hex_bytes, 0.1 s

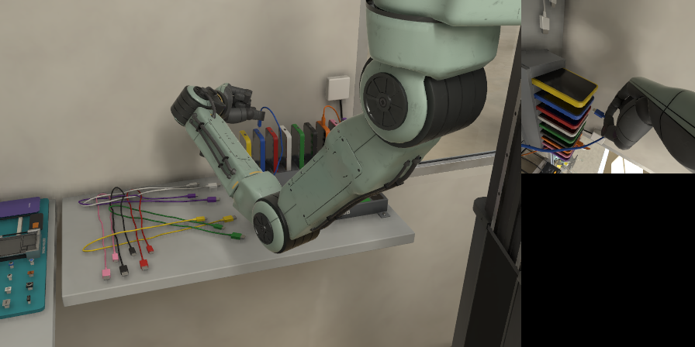R -2 557 1354, 87 30 39, -42 7 90, 0, tips 22 50 129, 25 63 132, 8 55 74, -14 52 66. Camera 1612, 0 47 88, 100 1 0

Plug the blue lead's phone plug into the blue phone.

7FD7FF8168068587FAFFF7F37E581A7F382781A8007F680C800800800
